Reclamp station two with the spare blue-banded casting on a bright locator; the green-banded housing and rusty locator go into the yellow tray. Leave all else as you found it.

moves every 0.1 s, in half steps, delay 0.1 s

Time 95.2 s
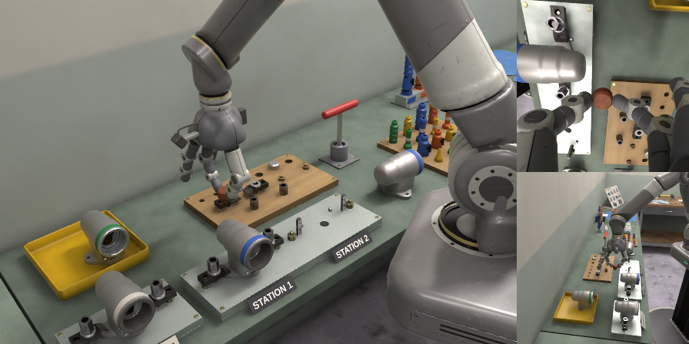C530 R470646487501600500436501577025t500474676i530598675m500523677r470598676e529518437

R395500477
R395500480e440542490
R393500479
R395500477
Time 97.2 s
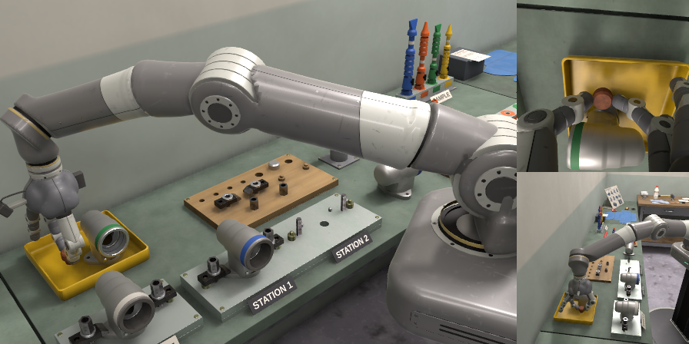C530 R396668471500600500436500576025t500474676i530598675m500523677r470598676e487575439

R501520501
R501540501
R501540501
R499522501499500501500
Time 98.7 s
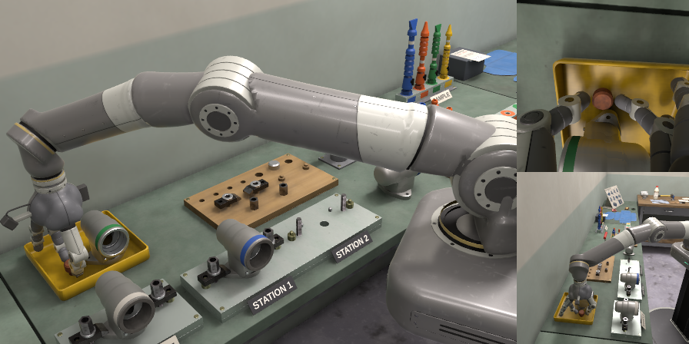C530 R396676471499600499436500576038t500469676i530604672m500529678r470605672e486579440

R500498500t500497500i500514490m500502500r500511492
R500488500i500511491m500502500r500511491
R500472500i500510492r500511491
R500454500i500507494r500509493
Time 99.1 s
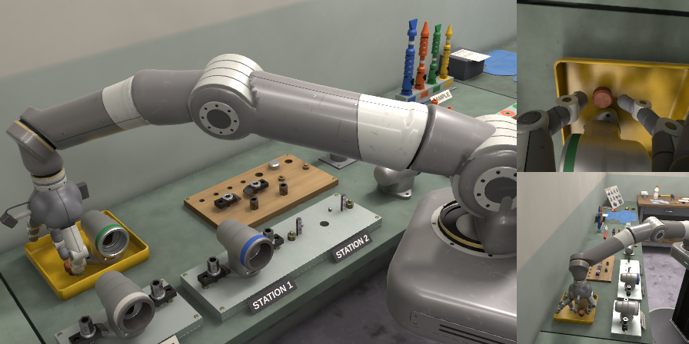C530 R396673471499600499436500576042t500466676i530620661m500532678r470619661e487577440

R503442500
R509426508i500501499r500502498
R519414518
R539424534i500503497
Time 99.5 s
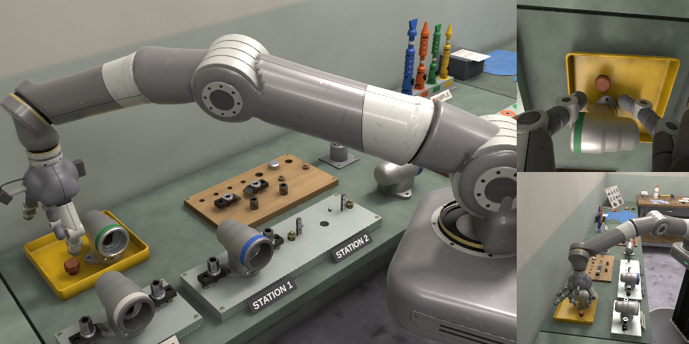C530 R399655474499600499436500576043t500466676i530622659m500532678r470621660e490567440

R559448551i500504497r500504496
R569474563r500505496
R575492569i500503497
R577500567
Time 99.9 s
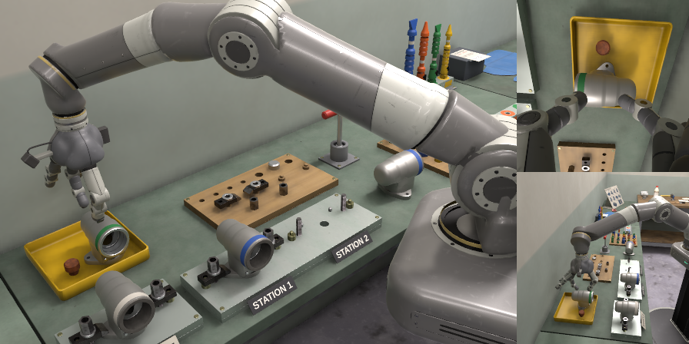C530 R413650486499600499436500576043t500466676i530624657m500532678r470624658e498552443

R577500570r500501499
R575498569501502499500
R575500569
R577500567
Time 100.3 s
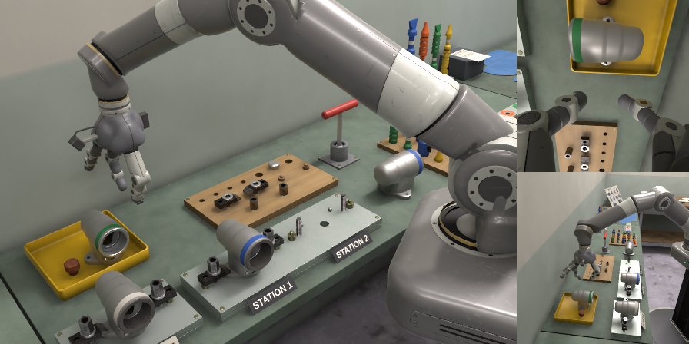C530 R429650501499600499436500577043t500466676i530625657m500532678r470625657e505544449

R578500569
R577498570
R575500569
R575500569
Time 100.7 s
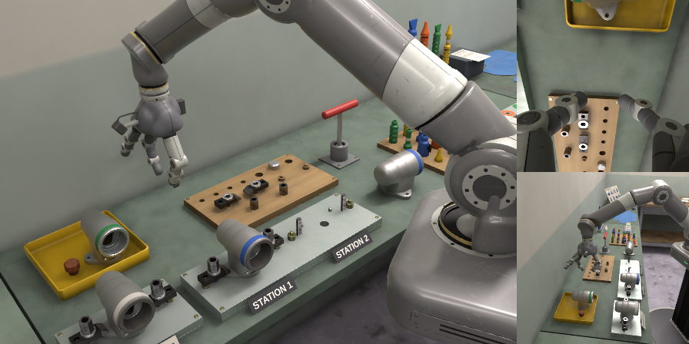C530 R446650516499600499436500577043t500466676i530625657m500532678r470625657e513539456

R575500569
R575498569e523494525
R577500567e522496526
R577500567e525496532
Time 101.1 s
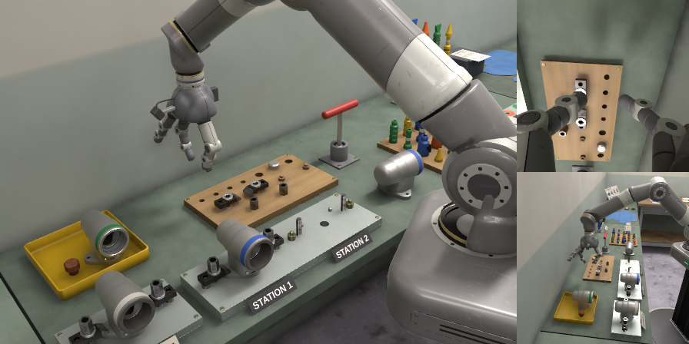C530 R463650531499600499436500577043t500466676i530625657m500532678r470625657e518537462

R577500570501500499500e528498535
R577500570
R577500567
R577500567
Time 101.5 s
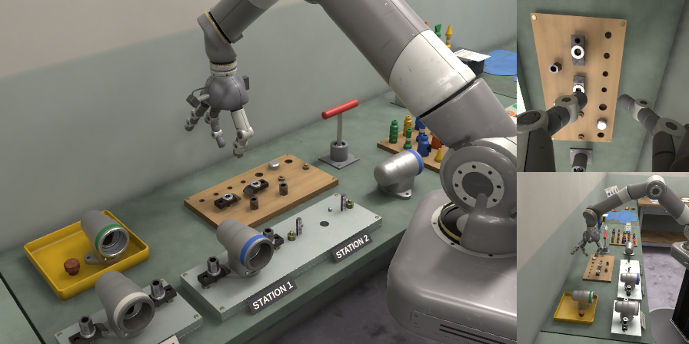C530 R482650549500600500436500577043t500466676i530625657m500532678r470625657e525537470

R575500569
R574510568501502499500
R571522565
R556544551
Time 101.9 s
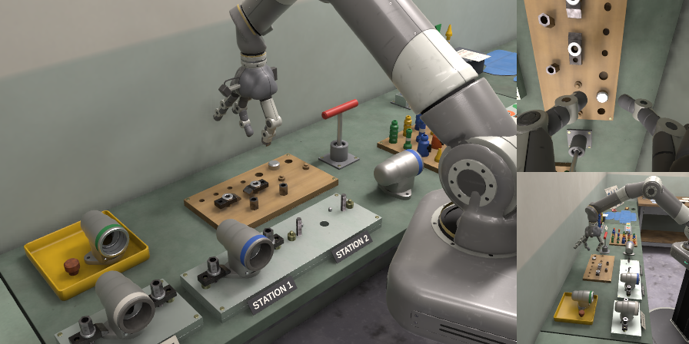C530 R496652561500600500437500577043t500466676i530625657m500532678r470625657e531540479

R539564534
R519564518
R506550506
R503526500
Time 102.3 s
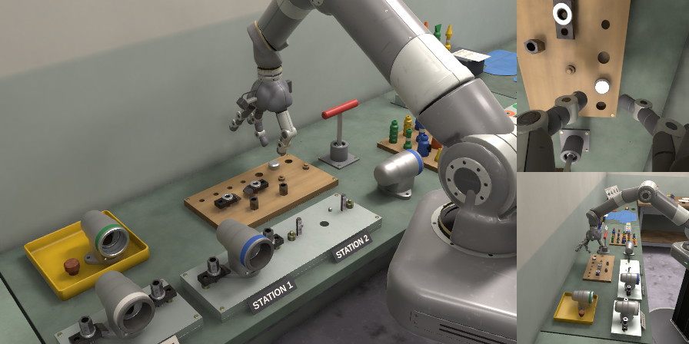C530 R502665567500600500437500577043t500466676i530625657m500532678r470625657e531547486

R501508499
hold
hold
R500520500
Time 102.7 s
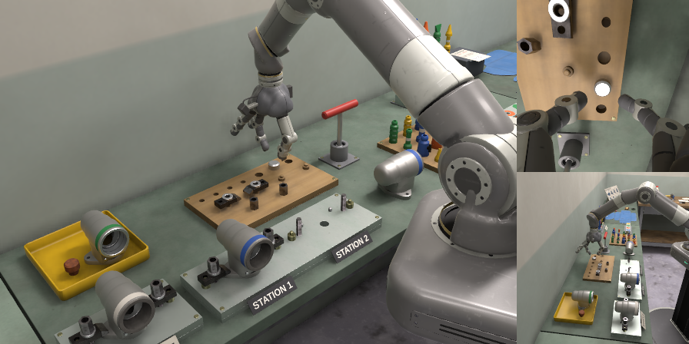C530 R502666566500600500437500577043t500466676i530625657m500532678r470625657e531547486

R500538500
R499542501
R499532501t500504500m500496500
R500520497t500505500m500495500
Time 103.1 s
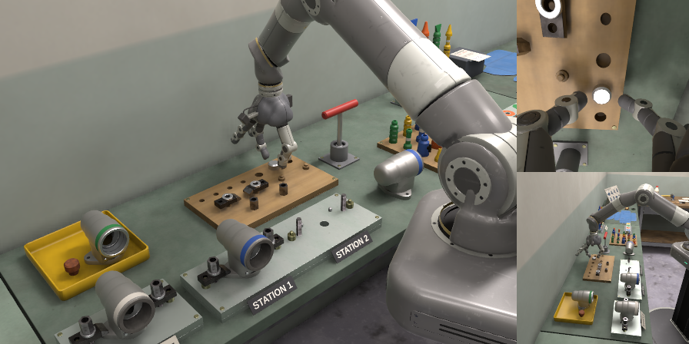C530 R502674567500600500437500577042t500466676i530625657m500532678r470625657e530552488

hold
R500502500t500505500m500495500
R499502501t500505500m500495500
R500504500t500505500
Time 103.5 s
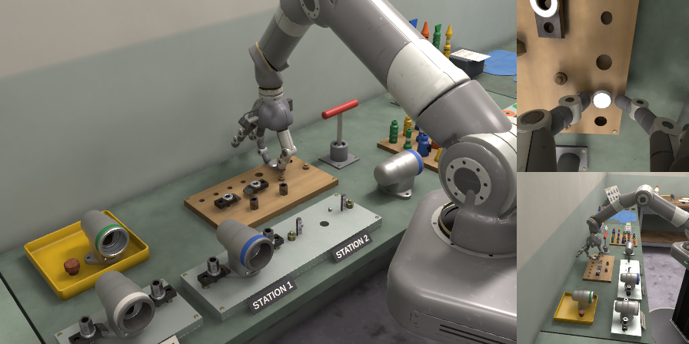C530 R502675567500600500437500577030t500472676i530625657m500525678r470625657e530552488

Rt500499500m500495500
Rt500501500m500499500
Rt500503499i500498502m500494498r500498502
Rt500507498i500493506m500490497r500494505
Rt500509497m500487495r500493506
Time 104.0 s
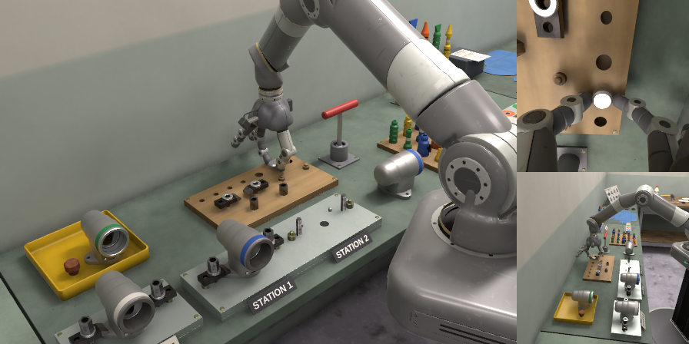C530 R502675567500600500437500577027t500473676i530623659m500523678r470623658e530552489

R500498500i500492506m500488496r500493506
R500478500t500509498i500492506m500488496r500492506
R500454497i500492506r500492506
R507442484i500492505r500492506
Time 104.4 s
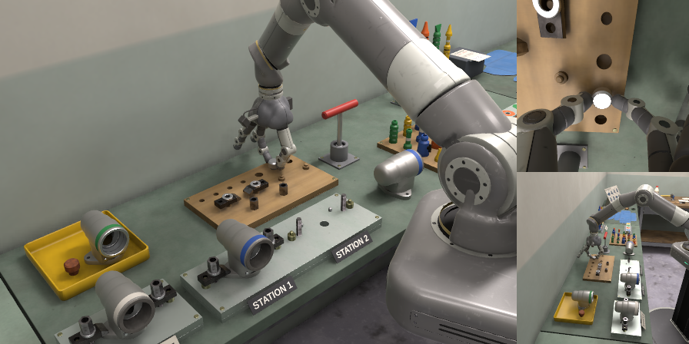C530 R502671566500600500437500577025t500474676i530613666m500522678r470613666e530549487

R513446466i500492505r500492505
R524462440i500492505r500493504
R533480416i500492505r500497502
R537492406i500492505r500495503
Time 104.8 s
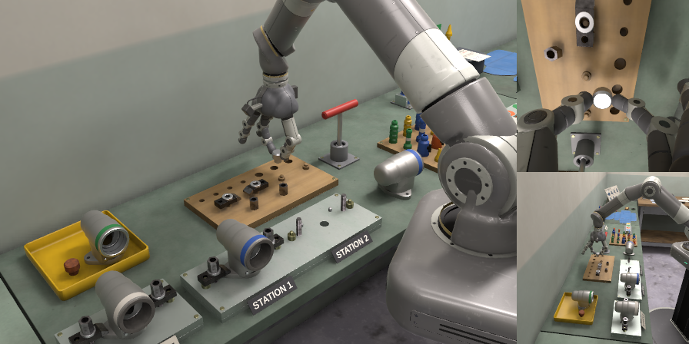C530 R507663554500600501437499577025t500474676i530604672m500522678r470606671e534536478

R537496406
R537498406497500500500r500497501
R536498404i500499500r500498501
R537500406
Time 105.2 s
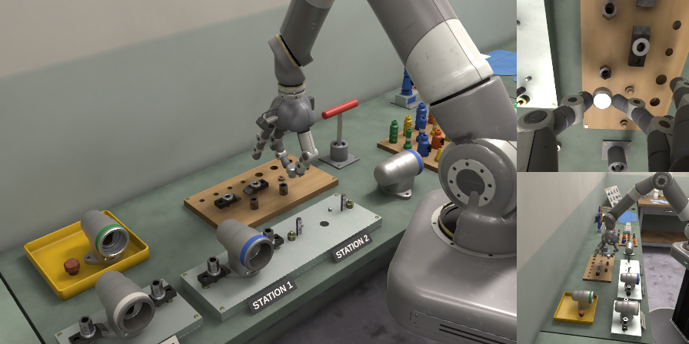C530 R515662533499600501437499577025t500474676i530598675m500522678r470602673e540524466

R537500406r500496502
R539500404i500498501r500497501
R537500406
R533504410i500497501r500498501
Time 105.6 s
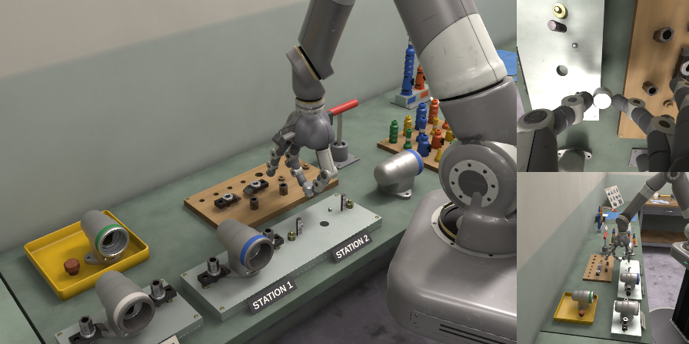C530 R523663512499600501437499577025t500474676i530597676m500522678r470598675e546516455

R529512420r500497501
R521520446
R512524473
R504518490
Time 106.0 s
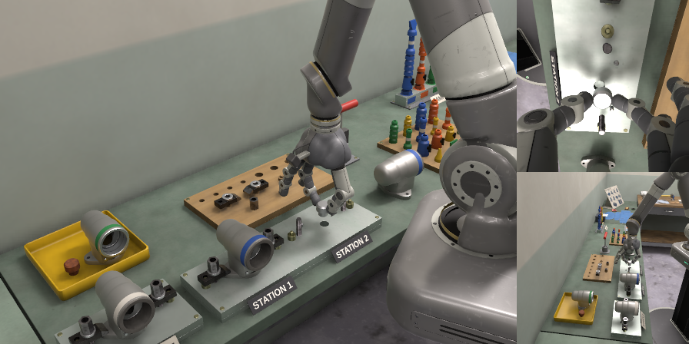C530 R528666499499600500437499577025t500474676i530595676m500522678r470595676e548513451

hold
hold
hold
hold
